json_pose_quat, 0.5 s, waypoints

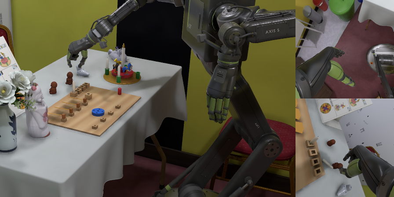R 494 -428 844, 11 -26 -96, 99 7 9, 14, tips 15 26 124, 15 68 125, 6 44 74, -10 40 66, -21 39 59. L 141 430 1029, -47 -32 -83, -68 -47 56, 96, tips 15 12 123, 21 -106 124, 4 -106 125, -13 -107 122, -28 -104 102. Base. Camera 721 1685 1635, -24 -88 -41, -97 24 6
{"right": {"position": [0.494, -0.428, 0.844], "rotation": [0.130, 0.679, 0.720, -0.059], "gripper": 0.014, "thumb": [0.015, 0.026, 0.124], "index": [0.015, 0.068, 0.125], "middle": [0.006, 0.044, 0.074], "ring": [-0.010, 0.040, 0.066], "little": [-0.021, 0.039, 0.059]}, "left": {"position": [0.141, 0.430, 1.029], "rotation": [0.261, 0.847, -0.443, -0.138], "gripper": 0.096, "thumb": [0.015, 0.012, 0.123], "index": [0.021, -0.106, 0.124], "middle": [0.004, -0.106, 0.125], "ring": [-0.013, -0.107, 0.122], "little": [-0.028, -0.104, 0.102]}, "base": [0.000, 0.000, 0.000]}

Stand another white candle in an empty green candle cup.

{"right": {"position": [0.504, -0.422, 0.800], "rotation": [0.117, 0.705, 0.689, -0.117], "thumb": [0.016, 0.026, 0.124], "middle": [0.006, 0.043, 0.074]}}
